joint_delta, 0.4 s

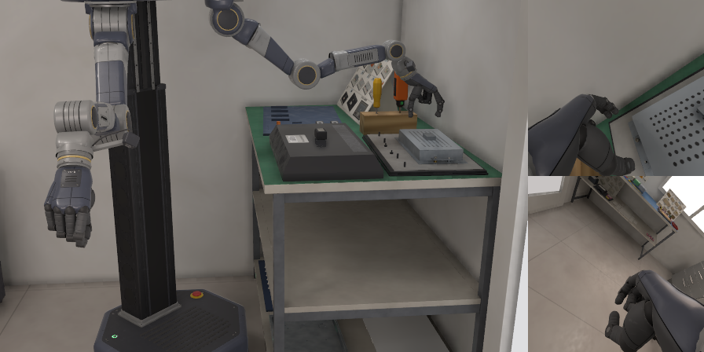R joints 42 49 6 52 -2 -64 -4, 533 -634 78, 0 0 -100, 73 -69 0, 4, tips 18 33 106, 18 61 108, 7 43 74, -10 40 66, -22 39 60. L joints 49 58 1 41 1 -62 -3, 520 692 101, 0 0 -100, -68 -73 0, 78, tips 16 -2 124, 24 -94 125, 6 -96 125, -10 -40 66, -22 -39 59. Torso joints 618. Base. Camera 1451 -1200 525, -62 72 -30, 76 65 -1

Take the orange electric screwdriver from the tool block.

R500500500500500500500501t500500500i500500500m500500500r500500500l500500500 L522561507557508382476487t499494500i500508500m500506500r500500500l500500499 B500500500
